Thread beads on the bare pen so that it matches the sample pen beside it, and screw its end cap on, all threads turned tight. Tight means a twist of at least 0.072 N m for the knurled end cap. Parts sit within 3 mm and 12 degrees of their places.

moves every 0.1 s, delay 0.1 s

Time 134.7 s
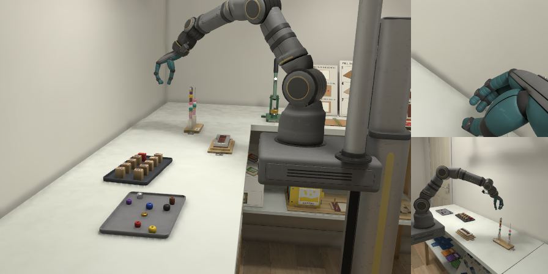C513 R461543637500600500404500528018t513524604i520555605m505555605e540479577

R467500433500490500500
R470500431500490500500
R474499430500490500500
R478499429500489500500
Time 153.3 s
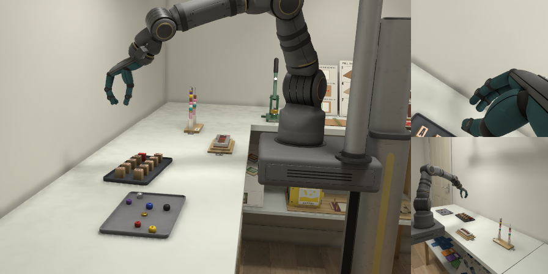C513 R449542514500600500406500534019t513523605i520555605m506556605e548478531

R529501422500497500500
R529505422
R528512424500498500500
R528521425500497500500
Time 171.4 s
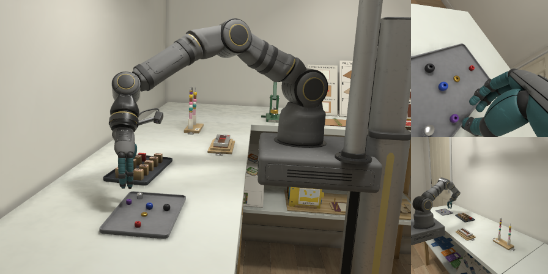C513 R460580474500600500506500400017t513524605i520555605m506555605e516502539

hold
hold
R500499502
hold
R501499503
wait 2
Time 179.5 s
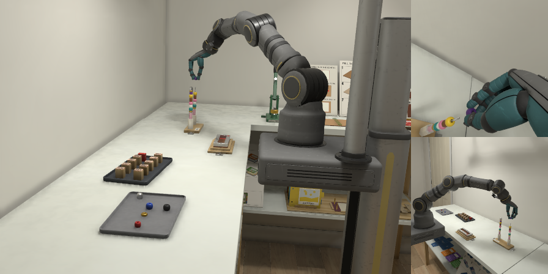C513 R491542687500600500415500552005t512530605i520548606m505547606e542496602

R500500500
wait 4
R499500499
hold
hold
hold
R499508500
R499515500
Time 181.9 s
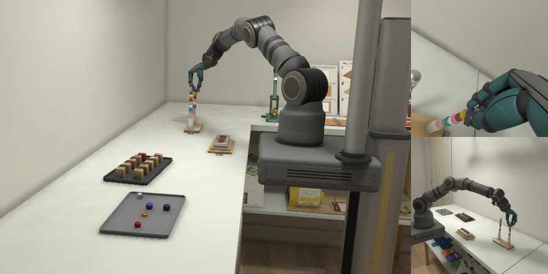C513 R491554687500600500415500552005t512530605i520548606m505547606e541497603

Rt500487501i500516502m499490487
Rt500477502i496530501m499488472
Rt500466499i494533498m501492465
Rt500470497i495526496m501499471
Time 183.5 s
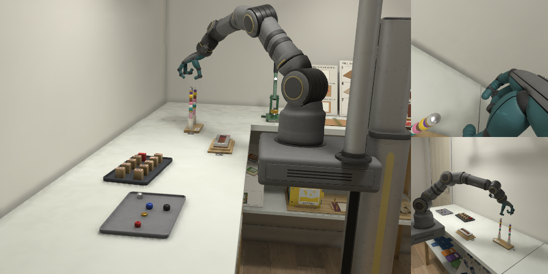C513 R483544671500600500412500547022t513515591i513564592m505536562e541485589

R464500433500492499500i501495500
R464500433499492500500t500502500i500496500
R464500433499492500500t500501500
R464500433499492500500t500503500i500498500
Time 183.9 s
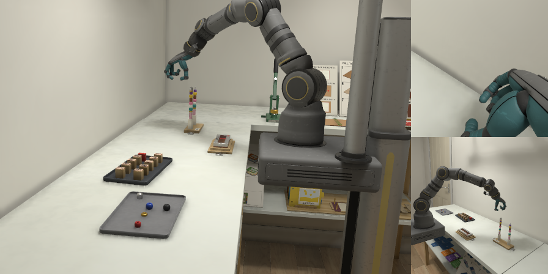C513 R471543650500600501408500539015t514519591i514558592m505536562e541479578

R464500432500492500500t500500499
R465500432500492500500t500500499i500498499m500500499
R466500432500492500500t500501500i500499500m500501500
R468500431499492500500t500501500i500499500m500500499
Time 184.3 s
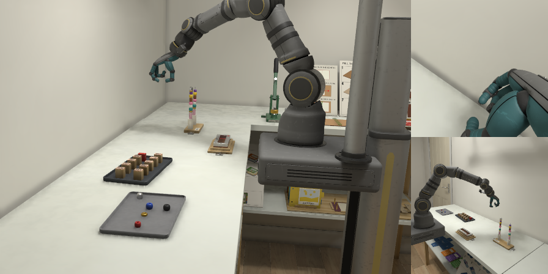C513 R460543628500600501405500530013t514520590i514556591m505536562e542477570

R470500430499492500500i500499500m500500499
R472499429499492500500t500501500i500501500m500500501
R475500428500492500500i500501500m500500501
R478500428500492500500
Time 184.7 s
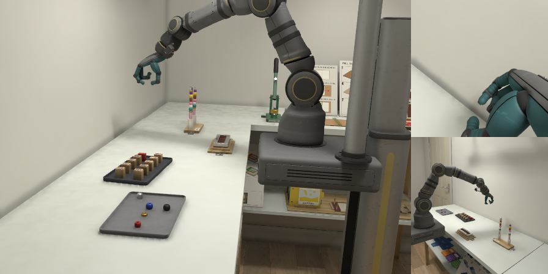C513 R450544606500600500402500522012t514522590i514556591m505537562e542475564

R481500427500492500500t500501500
R484500426500492500500
R488500425500491500500
R492500424500491500500
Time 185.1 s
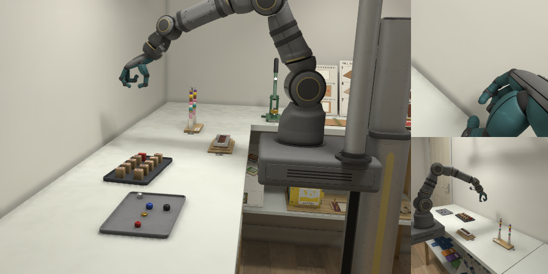C513 R444544579500600501401500512011t514522590i514557591m505537562e543475558

R497500424499491500500
R501500425499491500500
R506500425499490500500
R510500426500490500500
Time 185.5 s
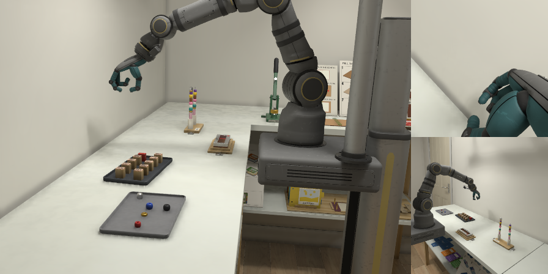C513 R444544555500600500400500502011t514523590i514557591m505537562e545474553

R515500426500490500500
R518500427500491500500
R520500427500492499500
R520500428500492499500
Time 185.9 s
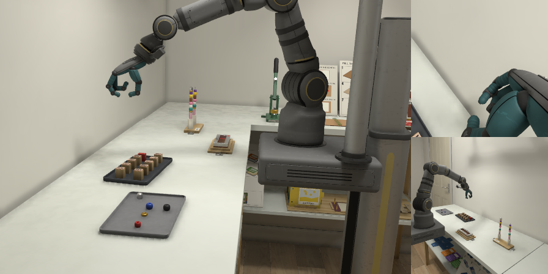C513 R448544534500600501400500493011t514523590i514557591m505537562e549473548

R521502428499492499500e507501482
R521505428499491500500
R521511429499491500500
R520517431500491500500
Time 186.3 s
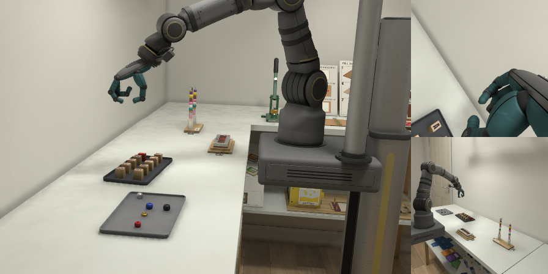C513 R455545511500600500401500484011t514523590i514557591m505537562e550473542

R519527434500492500500
R518535437500492500500
R517542441500492500500
R517545443499492500500
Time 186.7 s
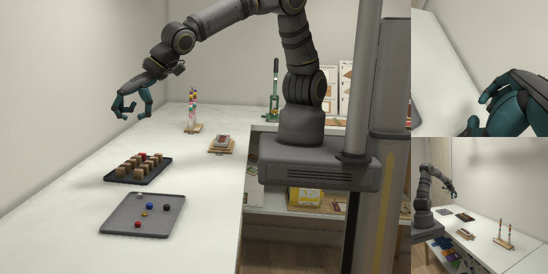C513 R461553490500600501403501475011t514523590i514557591m505537562e548477533

R516547445499492500500
R516549445499492500500
R516549447499492500500
R515548450500492500500
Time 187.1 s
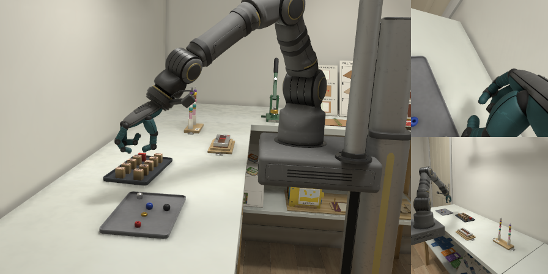C513 R466569472501600501406501467011t514523590i514557591m505537562e545485522

R512544462500494501500
R507537476500496501500
R504524488
R502513496499499500500
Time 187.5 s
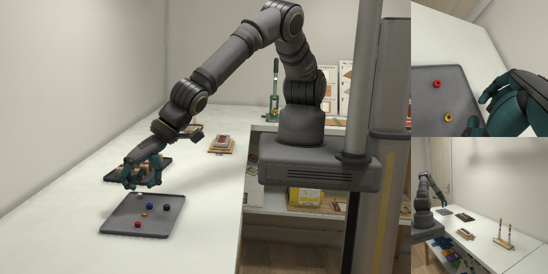C513 R470582460500600501408501461011t514523590i514557591m505537562e544493514

hold
R500501501
hold
hold
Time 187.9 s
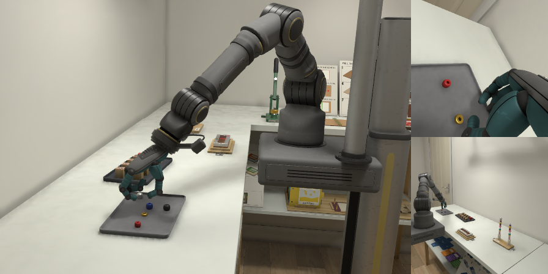C513 R470584459500600500408500461011t514523590i514557591m505537562e544493513

hold
hold
hold
R500499502
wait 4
R501506501
R502514500
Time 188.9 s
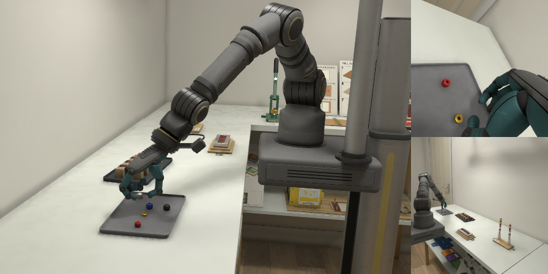C513 R470585459500600500408500461011t514523590i514557591m505537562e544493513

R502521500
R501523500
R500521501
R500516501
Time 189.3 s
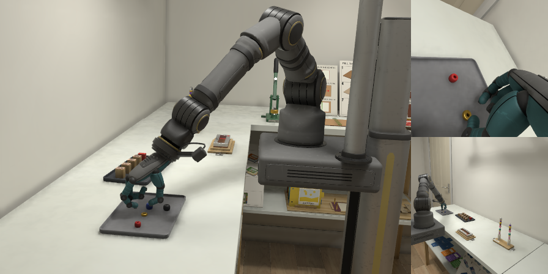C513 R471591459500600501408501461011t514523590i514557591m505537562e543497511

hold
R500504501
hold
R500501501t500502500i500498500
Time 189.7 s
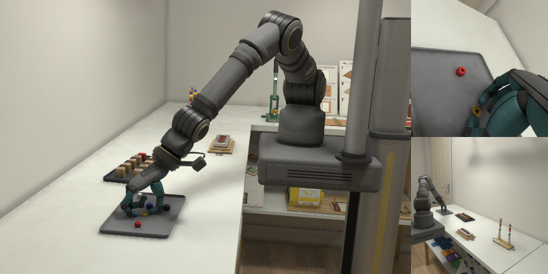C513 R471594459500600500408500461011t514523590i515556591m505537562e543498510

Rt500504500i500496500
hold
Rt500503500i500496500
Ri500496501
Rt500502500i500496501
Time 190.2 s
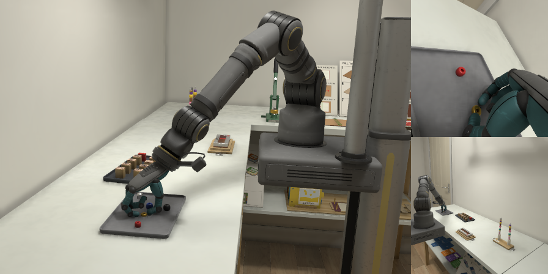C513 R471594459500600500408500461006t514526590i515553591m505537562e543498510

Ri500496500
Rt501502500i501495500
hold
Rt500499500i500499500
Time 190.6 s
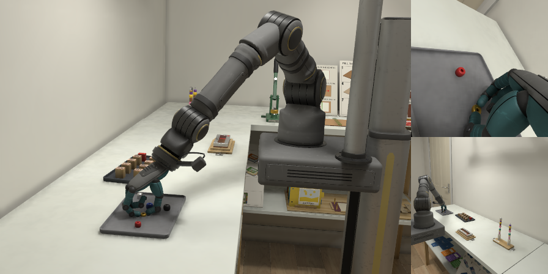C513 R470594459500600500408500461002t514528590i515550591m505537562e543498510

Rt500502498i500498498m500500499
Rm500500497
Rt500504499i500497499
Rm500500497
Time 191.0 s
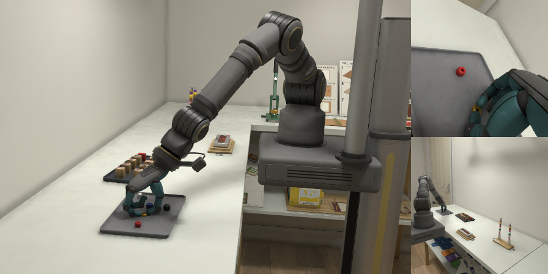C513 R471594459500600500408500461002t515528589i515550591m505537561e543498510

Ri500496499m500500497
Rt501504499i501495499
Rt501504498i501495498m500500497
hold
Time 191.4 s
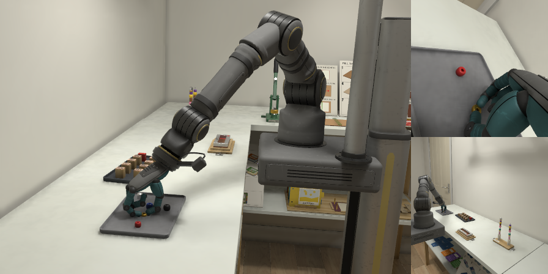C513 R471594459500600500408500461001t515529590i515549591m505537557e543498510

Rt500505498i501495498m500500498
Rm500500498
R500500501
R500498501
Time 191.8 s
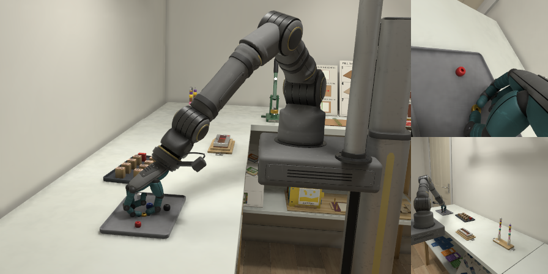C513 R471594459500600500408500461001t515529590i516549591m505537555e543498510

R500494501m500501498
R500488501
R500476502
R499464506
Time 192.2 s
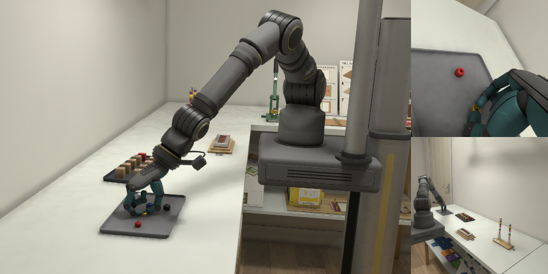C513 R471591459500600500408500460001t515529590i516549592m505538553e543496511

R496452517499502500500
R492445529499504500500
R488443541500506500500
R487443548500508500500
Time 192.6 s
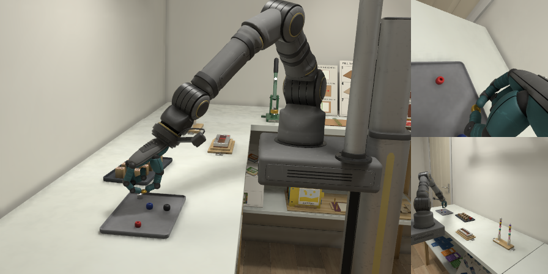C513 R469575466500600500407500464002t515529590i516549592m505538552e545487519

R485443553500508500500
R485444555500509500500
R484446558500509499500
R484450561501509499500
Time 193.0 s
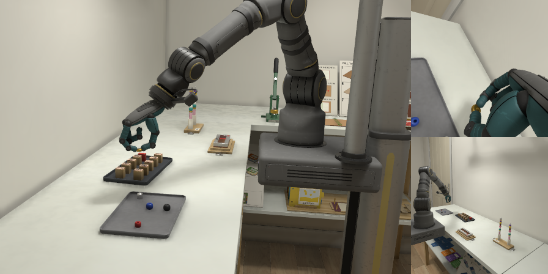C513 R464557483500600499404499472002t515529590i516549592m505538552e549478532

R482458565501509499500
R481467569500509500500
R479478573500509500500
R479487576500508500500
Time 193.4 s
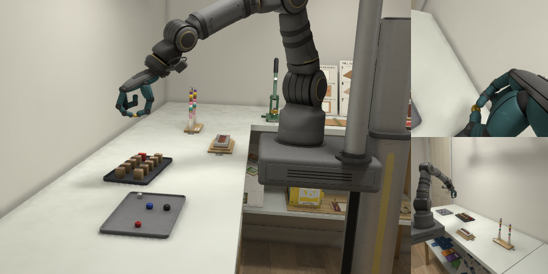C513 R459546501500600500402500481002t515529590i516549592m505538552e551473542

R479494577500508500500
R478497577500508500500
R478499578501509500500
R479500578501509500500
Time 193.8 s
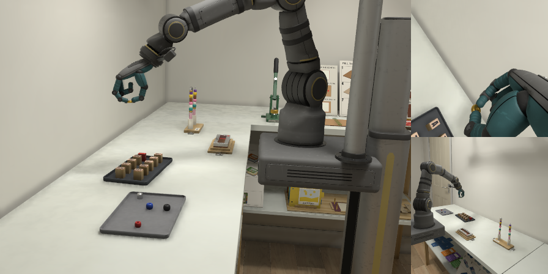C513 R452544525500600499401500490001t515529590i516549592m505538552e550473548

R481500579501509500500
R484500579500509500500
R488500580500510500500
R492500580500510500500
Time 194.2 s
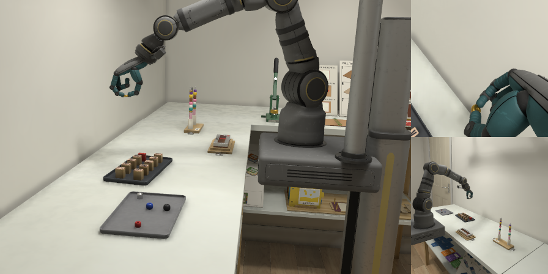C513 R446544550500600500400500500001t515529590i516549592m505538552e546473552

R497500580500510500500
R502500580500509500500
R507500580500509501500
R511500579500509501500
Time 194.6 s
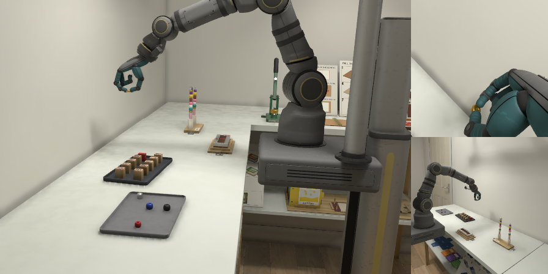C513 R445544575500600499401500510001t515529590i516549592m505538552e543474558

R515500579501509501500
R518500578501509500500e495503517
R522500577501509500500e495504517
R525500576500509500500
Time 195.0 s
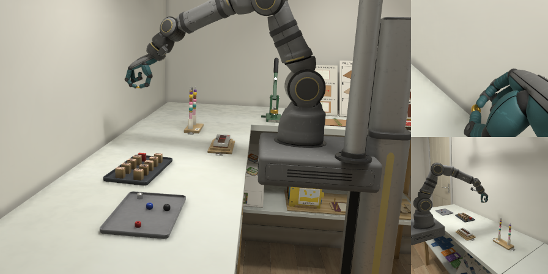C513 R449544600500600500402500520001t515529590i516549592m505538552e542475564

R528500575500508500500
R531500574500508500500
R533500573500508500500
R535500572500508500500
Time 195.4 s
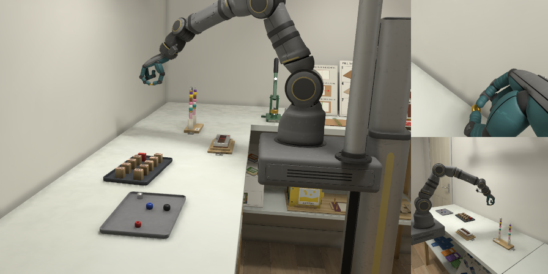C513 R459544627500600500405500530001t515529590i516549592m505538552e541477571

R537500571500508500500
R537500570501508500500
R537500570501508500500
R537500570501508500500
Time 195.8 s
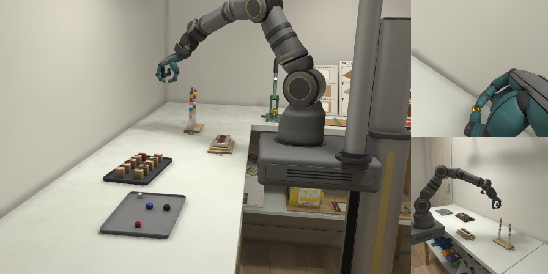C513 R469545646500600500407500537001t515529590i516549592m505538552e541480580

R538500570500508500500
R538500570500508500500
R537501570500508500500
R535501567501508500500
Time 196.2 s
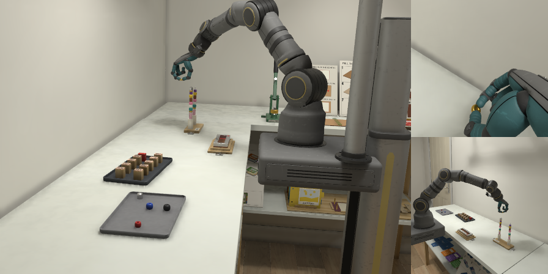C513 R483545672500600499411500546001t515529590i516549592m505538552e540488592

R530506555501507500500
R522509540501505500500
R513508523
R506505511
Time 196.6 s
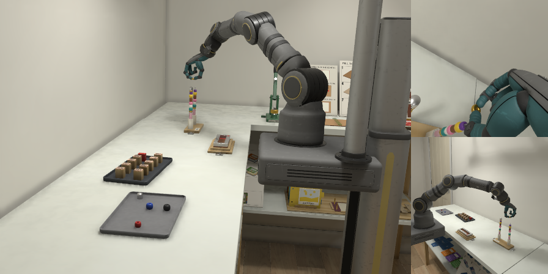C513 R491547687500600500414500551001t515529590i516549592m505538552e541497602

R502502504
hold
hold
hold
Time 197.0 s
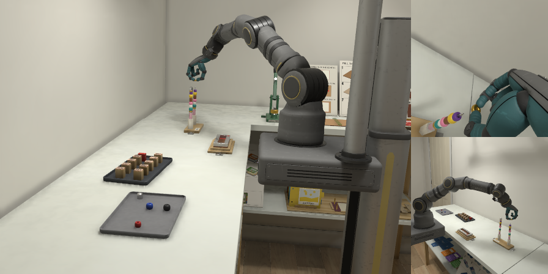C513 R491547688500600500414500552001t515529590i516549592m505538552e542497603

hold
hold
R499500499
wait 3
R499507498
R499514497
R499517497
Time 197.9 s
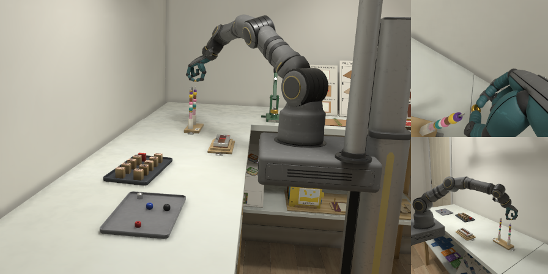C513 R491550687500600500414500552001t515529590i516549592m505538552e541497603

R499516498t501504499i501494497
R500514499
R500513500
hold
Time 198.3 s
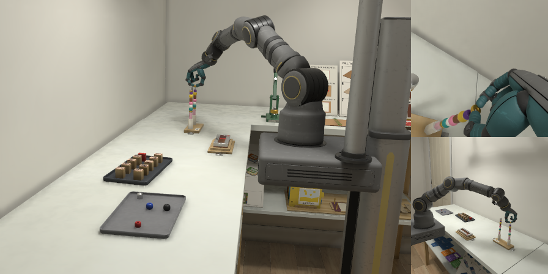C513 R491554687500600500414500552002t515528591i516548591m505538552e541497603

R500506500
hold
hold
hold
Rt501504499i500497500m500500501
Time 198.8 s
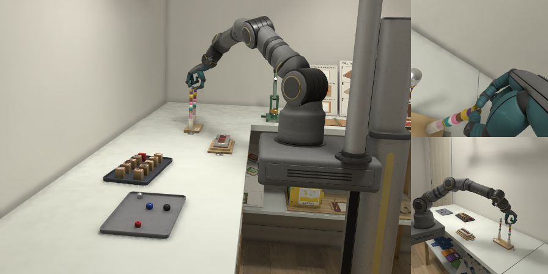C513 R491555687500600500414500552002t515528591i516548591m505538552e541497603

Rt501498506i499505508m500497509
Rt500483513i500521514m499505533
Rt498468513i503535512m499533549
Rt497467507i503533504m500548542
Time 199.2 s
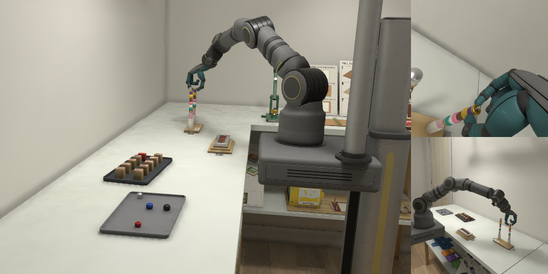C513 R491556687500600500414500552042t515508605i516576607m504550595e541497603

Rt499476500i504520498m501544521
Rt499488498i503508498m501523504
Rt499494499i502502500m501514500
Rt499498500
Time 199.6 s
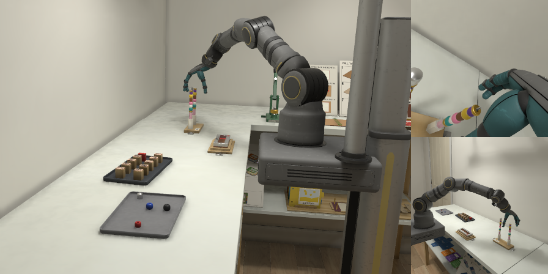C513 R491556687500600500414500552080t513490603i519589604m505584606e541497603

Rt500499500i501500500
hold
R500493500t500505501i500493500m500495499
R500482500t500511501i500489500m500489499
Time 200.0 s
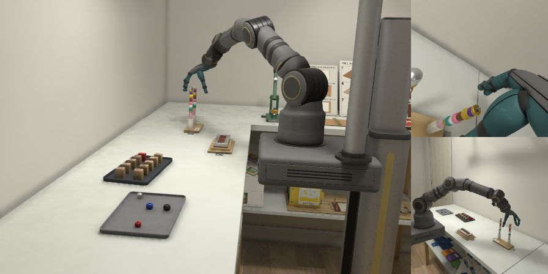C513 R491555687500600500414500552080t513492604i520583606m506587605e541497603

R495471492t500511501i500489500m500489500
R487465478500498500500t500512500i500489500m500487500
R478469461499496500500t500511500i500488500m500487500e494475471
R471479448499494500500t500512500i500488500m500488500
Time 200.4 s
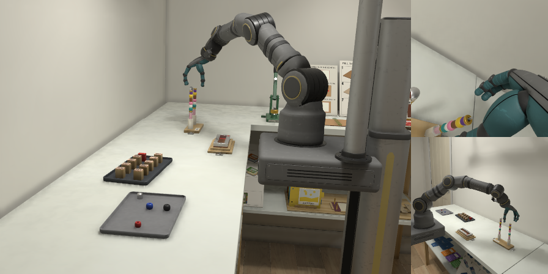C513 R488546682500600500414500550054t513505605i520571605m506573605e541493598

R467489440499493500500t500512500i500489500m500488500
R465496436500493500500t500511500i500489500m500488500
R464498434500493500500t500510500i500495500m500490500
R464499433500493500500t500505500i500495500m500495500
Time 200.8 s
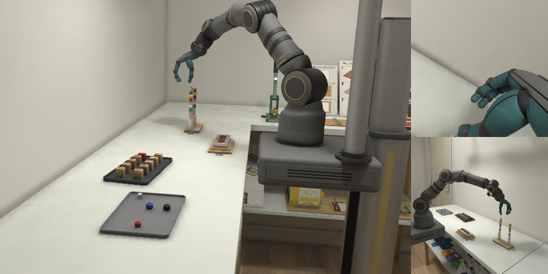C513 R477543662500600500410500544027t513518605i520558605m506559605e540484586

R464499433499492500500t500503500m500497500
R464500434499492500500i500498500m500499500
R464500434499493500500t500505499i500497499m500497499
R465500433500493500500t500502500i500499500m500499500
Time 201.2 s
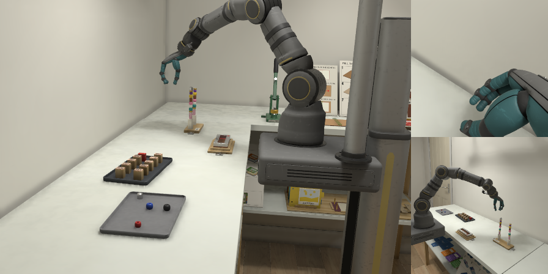C513 R466543641500600500407500536021t513521605i520555605m506556605e541479576

R467500432500493500500t500502500i500501500
R469499432500493500500i500501500
R472499431499493500500
R474499430499493500500
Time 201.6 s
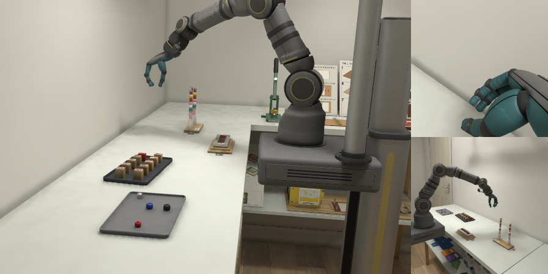C513 R456543619500600500404500529019t513523605i520555605m506555605e542476568

R477499429500492500500
R480500428500492500500
R484499427500492500500
R488499427499492500500
